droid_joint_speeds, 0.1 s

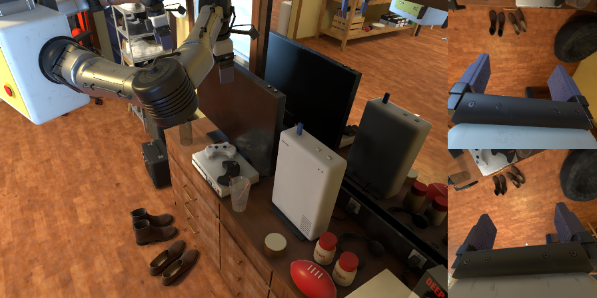R joints 39 102 -21 124 107 -92 -122, 335 -464 1282, 14 4 -99, -47 -88 -10, 94. L joints 93 10 -80 98 92 -91 -119, 462 -74 1227, 5 -15 -99, -46 -88 11, 94. Torso joints 699. Base. Camera -338 -1047 1697, 60 51 -62, 65 -76 0

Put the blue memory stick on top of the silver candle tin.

[-0.10, 0.03, -0.17, -0.06, -0.22, 0.31, 0.81, 0.43, 0.00, 0.00, 0.00, 0.00, 0.00, 0.00, 0.00, 0.00, 0.000, 0.000, 0.000, 0.00]
